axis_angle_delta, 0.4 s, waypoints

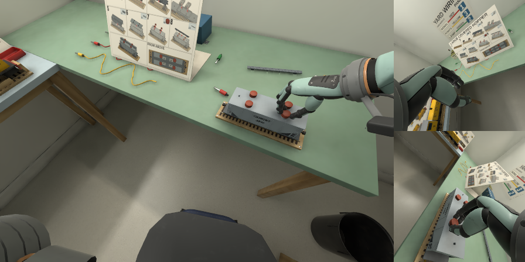R 469 -140 908, 2 2 -100, 54 84 2, 13, tips 12 24 105, 18 50 106, 3 48 105. L 374 433 1148, 0 0 -100, -98 -20 0, 29, tips 13 -18 105, 18 -60 106, 4 -60 106. Base. Camera 228 16 1199, 47 14 -87, 18 -98 -6

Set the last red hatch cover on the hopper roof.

right position: 0.0 0.0 -0.6; gripper: 0.0; thumb: 0.1 0.9 -0.2; index: 0.0 -0.6 -0.2; middle: 0.0 -0.1 -0.1
left position: 0.0 0.0 0.0; gripper: 3.0; thumb: 0.0 0.0 0.0
